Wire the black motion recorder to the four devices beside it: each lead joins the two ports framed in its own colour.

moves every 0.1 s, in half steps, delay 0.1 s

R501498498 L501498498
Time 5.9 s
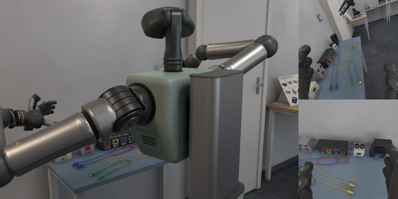C511 R517554666443556560570495571126t500425645i523574647m500574647r477574647e623502584 L407568545568517572563538432126t500576645i523426647m500426647r477426647e401571430

R501494498 L501494498
R503482499e499482502 L503482499e499482502
R503464499e499464502 L503464499e500466500
R503450497e499456502 L503450497e499456502
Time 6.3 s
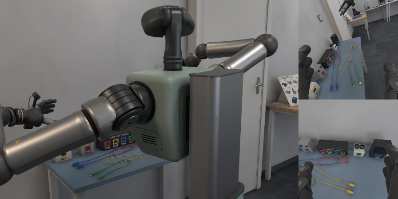C511 R517549666443556560570495571126t500425645i523574647m500574647r477574647e623499584 L407564545568517572563538432126t500576645i523426647m500426647r477426647e401567430

R503448497e499456502 L503448497e499456502
R501448498e497454501 L501448498e499454504
R501454498e497456501 L501456498e499458502
R501458498e499460502 L501460498e499460502
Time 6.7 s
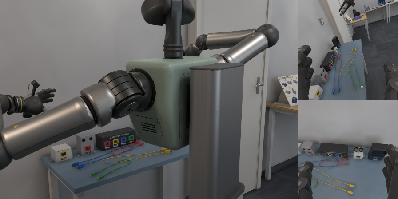C511 R517539666443556560570495571126t500425645i523574647m500574647r477574647e623489584 L407554545568517572563538432126t500576645i523426647m500426647r477426647e401557430

R503460499e499460504 L503460499e499460502
R503466499e501462504 L503464499e500460500
R503478499e500470506 L503478499e502468501
hold
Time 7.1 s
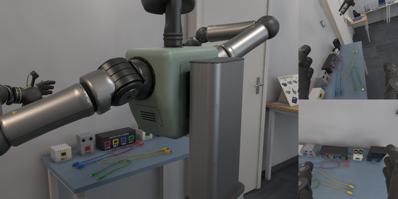C511 R517532666443556560570494571126t500425645i523574647m500574647r477574647e623481584 L407547545568517572563538432126t500576645i523426647m500426647r477426647e401549430

hold
hold
hold
hold
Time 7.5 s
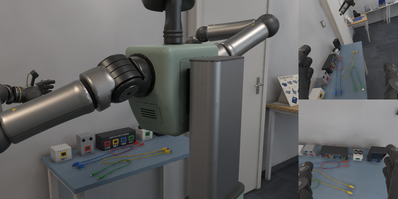C511 R517532666443556560570495571126t500425645i523574647m500574647r477574647e623481585 L407547545568517572563538432126t500576645i523426647m500426647r477426647e401549430

B501498499
B503490494
B507477487
B511464479
B514454473
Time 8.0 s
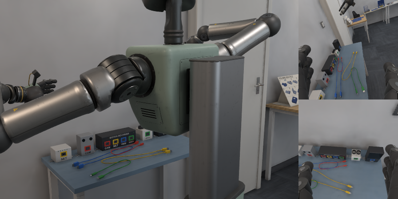C511 R523531670445556562572494569126t500425645i523574647m500574647r477574647e630481590 L410547553569516570561538431126t500576645i523426647m500426647r477426647e402549443

B516447469
B517441466
B518439465
B517441466
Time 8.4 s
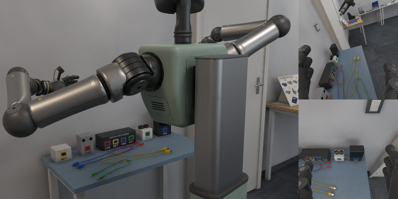C511 R551532695451556567578495562126t500425645i523574647m500574647r477574647e649481602 L427547589576517563554538425126t500576645i523426647m500426647r477426647e408549479

B516446468
L499498494 B514452471
B512461477
B509471483
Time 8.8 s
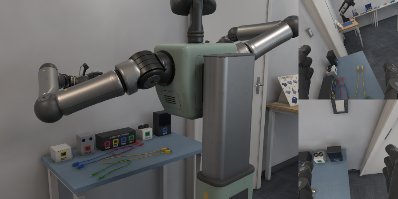C511 R579533714457556571584495555126t500425645i523574647m500574647r477574647e667481611 L446547619581517556547538420126t500576645i523426647m500426647r477426647e416549509

B505484490
hold
hold
hold
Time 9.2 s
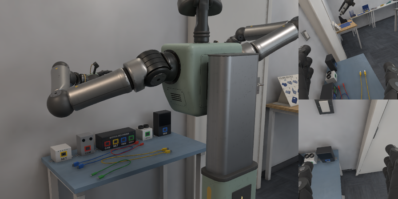C511 R587532718459556572585495552126t500425645i523574647m500574647r477574647e670481613 L451547627583517554545538419126t500576645i523426647m500426647r477426647e418549515

hold
hold
hold
hold
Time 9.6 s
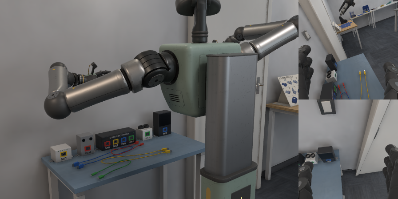C511 R586532717459556572585495552126t500425645i523574647m500574647r477574647e670481613 L451547626583517554545538419126t500576645i523426647m500426647r477426647e418549515

hold
hold
hold
Ri500502499r500502499
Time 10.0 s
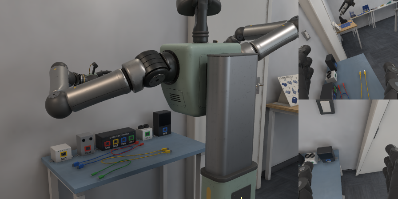C511 R586532717459556572585495552126t500425645i523574647m500574647r477574647e670481613 L451547626583517554545538419126t500576645i523426647m500426647r477426647e418549515

Ri500509496r500509496
Ri500514493r500514493
Ri500522487r500522487
hold
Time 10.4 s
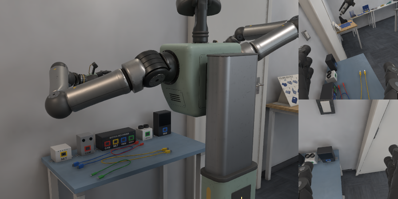C511 R586532718459556572585495552126t500425645i523584642m500574647r477584642e670481613 L451547626583517554545538419126t500576645i523426647m500426647r477426647e418549515

Ri500513491r500513491
Ri500508494r500508494
Ri500506495r500506495
hold
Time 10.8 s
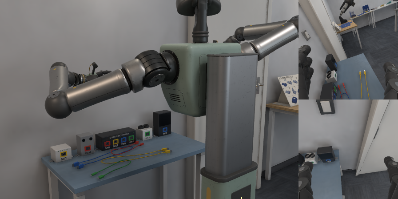C511 R586532717459556572585495552126t500424645i523601631m500574647r477601631e670481613 L451547626583517554545538419126t500576645i523426647m500426647r477426647e418549515

Li500499500r500499500
Li500492496r500492496
Li500484492r500484492
Li500481489r500481489
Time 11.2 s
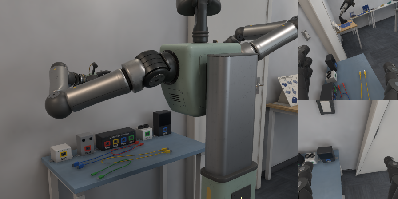C511 R586532717459556572585495552126t500424645i523603629m500574647r477603629e670481613 L451547626583517554545538419126t500576645i523419644m500426647r477419644e418549515

Li500485491r500485491
Li500487491r500487491
Li500490493r500490493
Li500493494r500493494
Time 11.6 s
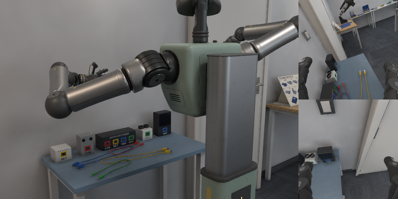C511 R586532717459556572585495552126t500424645i523603629m500574647r477603629e670481613 L451547626583517554545538419126t500576645i523400632m500426647r477400632e418549515

hold
R498500498498502504500t500503500m500497500 L500506496500496500500t500497500m500503500
R490504497491508511500t500506500m500494500 L494520494496490502500t500493500m500507500
R478510496480516523500t500509500m500491500 L487540489494480506500t500491500m500510500
R462516497467528536500t500511500m500490500 L481564485489470507500t500489500i500497497m500510500r500497497
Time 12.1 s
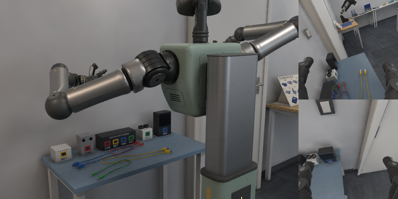C511 R585533717459557571587502549122t500429645i523603629m500569647r477603629e670481616 L450550626580519558549537421122t500571645i523400632m500431647r477400632e419550510

R452520494458538547500t500510500m500489500 L477584482485462509500t500490500m500510500
R448524494456544551500t500508500m500489500 L473590482485458509500t500492500m500510500
R446526494454546555500t500506499m500489499 L473590482485456511500t500494500m500511500
R448528492454548555500t500506499m500489499 L475588484485456511500t500494500m500511500
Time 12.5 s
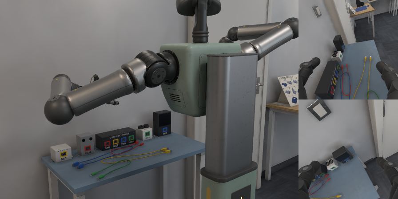C511 R574538717457563564588544516098t500440646i523603629m500556647r477603629e667485630 L444569623559530575567533434099t500560646i523401632m500444647r477401632e425548493

R450528492454552553500t500506500m500489500 L477590484485456511500t500494499m500511500e520476447
R452528492454552553500t500507500m500489500 L475592482485456511500t500493499m500511500e517480459
R454530493454554553500t500508500m500489501 L475592482485456509500t500492499m500512500
R456530493454554553500t500509500m500488500 L475592484485456509500t500492500m500512500
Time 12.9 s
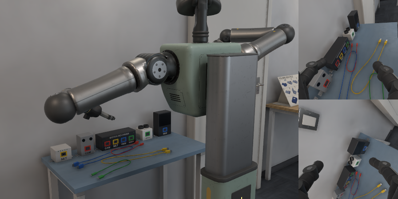C511 R563545715454567558560572465079t500446645i523603629m500543646r477603629e664493643 L438589620529543585583533455079t500553645i523401632m500457647r477401632e429545483

R459532491454556555500t500509500m500488500 L475592486485456511500t500491500m500512500
R463534491454556553500t500509500m500495500 L477588486485458511500t500491500m500505500
R465536491454556555500t500509500m500495500 L481580485485462509500t500491500m500505500
R469536492454554553500t500509500 L487556489489472507500t500491500
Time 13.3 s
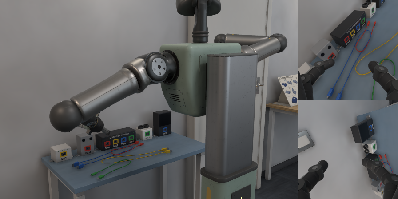C511 R554552714450568554507566425059t500455645i523603629m500532647r477603629e660506653 L432609617499554584591536479059t500544645i523401632m500468647r477401632e435555481

R473538490452554553500t500509500 L492532493494484506500t500490500
R475540490450556552500t500510500 L496514496t500493500
R477542492450556550500t500509498i500498502m500485496r500498502 Lt500491498i500498498m500515496r500498498
R479546490450554550500t500501500i500500501m500499500r500500501 Lt500499500i500496497m500501500r500496497
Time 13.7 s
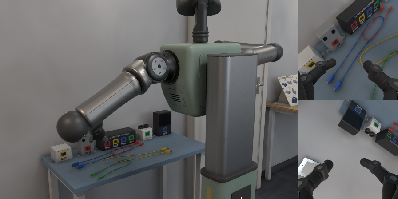C511 R547561712446566551454528416046t500465645i523603629m500529647r477603629e659516657 L430615616489557581592538486047t500535645i523401632m500471647r477401632e437559482

R483548489448554550500t500502500 Lt500497500
R485548487448554548500t500501500
R485552485446554548500t500502500
R487554485444552548500i500501499r500501499
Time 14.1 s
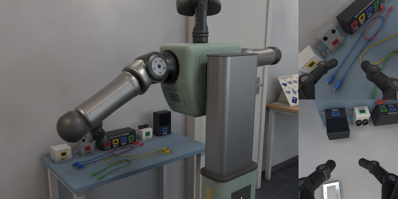C511 R543572710442565549423475441042t500468645i523602630m500528647r477602630e658518658 L430615616489557581592538486042t500532645i523398630m500472647r477398630e437559482

R487554485442552548500m500501500 Lt500499500
R487556481442552546500
R488556479443550544500
R490556477441550544500
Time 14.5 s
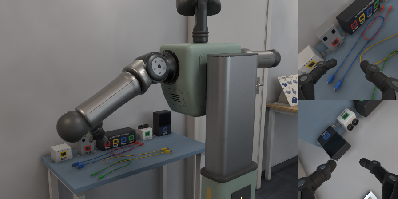C511 R540584707437564544426433493042t500469645i523601630m500529647r477601630e658522658 L430615616489557581592538486042t500531645i523397629m500472647r477397629e437559482

R490558475439550543500
R488558473439548543500
R486558471441548542500
R484558469437548541500
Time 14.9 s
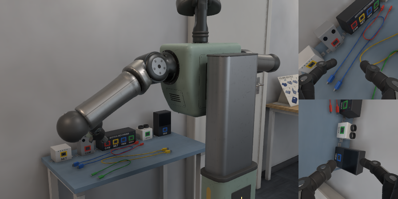C511 R537597702432562539458423549042t500469645i523601630m500529647r477601630e657530658 L430615616489557581592538486042t500531645i523397629m500471647r477397629e437559482

R484556467437546539500
R484554467439544537500
R486546471449538532500
R490532475464526523500
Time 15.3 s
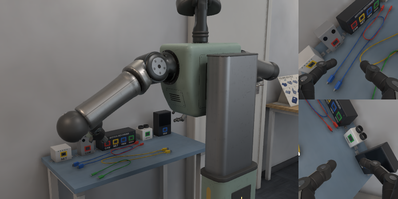C511 R533609695427559535501450586042t500469645i523601630m500529647r477601630e657541655 L430615616489557581592538486042t500531645i523397629m500471647r477397629e437559482

R495516486479514514500
R498506494492506505500
R500500498498502502500
hold
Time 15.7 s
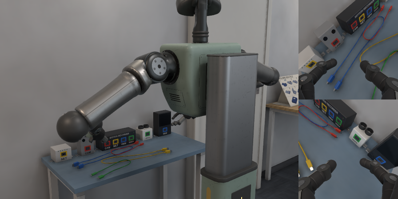C511 R532613693425557534513463592042t500469645i523601630m500529647r477601630e656544654 L430615616489557581592538486042t500531645i523397629m500471647r477397629e437559482

hold
R502498498
hold
R502496496
hold
